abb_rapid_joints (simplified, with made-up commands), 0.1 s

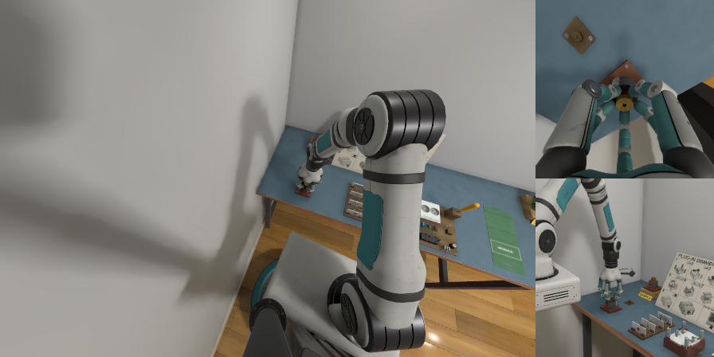R joints -29 42 112 0 26 -152, 478 237 914, 0 0 -100, -100 -2 0, 31, tips 0 -23 147, 22 -7 147, 13 19 147, -14 19 147, -23 -7 147. Torso joints 810. Base. Camera 2 217 1738, 44 21 -87, 43 -90 0
MoveAbsJ [-29.5,42.1,111.6,0.0,26.4,-151.7], v10, fine, tool0;
g_MoveTo 30.5;
Set_thumb [0.0,-22.9,146.7];
Set_index [22.4,-7.1,146.5];
Set_middle [13.4,19.2,146.6];
Set_ring [-14.0,18.8,147.0];
Set_little [-22.6,-7.4,146.9];
Set_torso [809.8];
Set_base [0.0,0.0,0.0];

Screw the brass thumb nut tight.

MoveAbsJ [-29.5,42.2,111.5,0.0,26.5,-151.1], v10, fine, tool0;
g_MoveTo 26.9;
Set_thumb [0.0,-20.4,146.7];
Set_index [20.3,-6.6,146.5];
Set_middle [12.4,16.7,146.6];
Set_ring [-12.0,16.3,147.0];
Set_little [-19.6,-6.4,146.9];
Set_base [-0.1,0.0,0.0];
